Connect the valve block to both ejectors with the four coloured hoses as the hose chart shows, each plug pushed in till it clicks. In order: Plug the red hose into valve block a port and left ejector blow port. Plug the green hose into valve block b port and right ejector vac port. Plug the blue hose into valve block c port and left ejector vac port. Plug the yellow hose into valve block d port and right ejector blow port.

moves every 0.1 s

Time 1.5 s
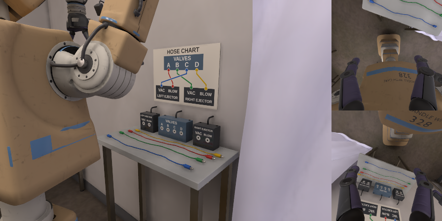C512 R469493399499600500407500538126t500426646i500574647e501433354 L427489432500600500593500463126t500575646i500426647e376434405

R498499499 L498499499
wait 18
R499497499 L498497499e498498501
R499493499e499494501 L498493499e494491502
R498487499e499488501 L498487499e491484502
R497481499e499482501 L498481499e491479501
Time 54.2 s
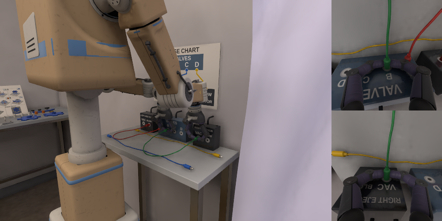C512 R540580460511599512426500567010t500486629i500513630e512516392 L505580492509594532424486563010t500514628i500488630e435512482

R498496498 L498496499t500501500
R496492497 L496492497500499500500
R496489496500502500500i500499499 L494488496500498500500
R495486491500506499500 L488486495500493499500t500499500i500501499
R493486487500511498500t500496500i500505500 L480486496499488498500t500503500i500495499
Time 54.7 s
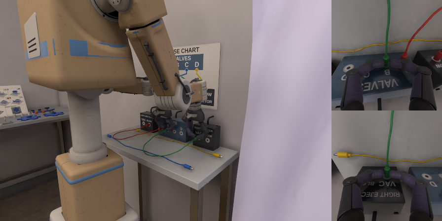C512 R539576458511599512429500570011t500486629i500513629e509518390 L503576491508594532421487560011t500515628i500487630e432514481

R491489482500518497500t500495501i500506501 L470488498499481497500t500504501i500494500
R490494478500523496500 L462493500499476496500i500494501
R490499476500525496500 L458498502499474496500t500502501
R491502476500526496500 L457501503499474497500
R491503475500526497500 L456503504499475498500
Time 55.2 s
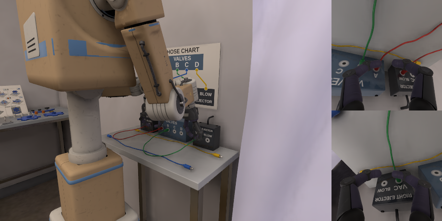C512 R535574447521598506461503592021t500481630i500519630e504523380 L485573491502595532403494524021t500519630i500481630e417523480

R491504473501525497500 L454505505499476498500
R490504471501524497500 L453505505499477498500
R489504470500524497500 L451505506499478498500
R489503470500523498500 L452505506499479498500
R490504469500523498500 L452506506498479498500
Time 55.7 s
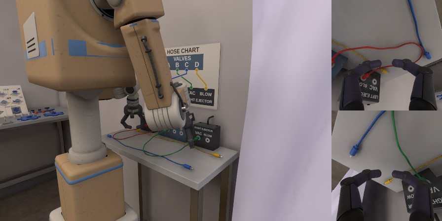C512 R530576432527596496505502600021t500480630i500519630e504526368 L460576494494596528401499483021t500519630i500481630e396527480

R490504468500523499500 L452506506498478499500
R490505469500523499500 L453505506498478499500
R490506470500524499500 L454506506497477499500
R490507473500524499500 L456507505497476499500
R493507479500522499500 L465508504498477499500
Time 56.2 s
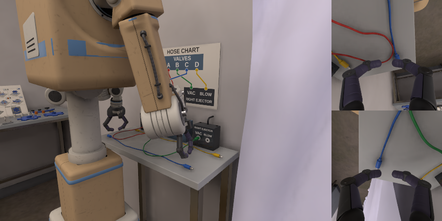C512 R525580416525596486547501588021t500480630i500519630e503527357 L435580497487597519417500444021t500519630i500481630e376526475

R495508485500519499500 L476507503498480499500
R497507492500515499500 L486507501499485499500
R499505496500510499500 L493506500500489499500
R500502498501505500500 L498503500500494500500
L499500499
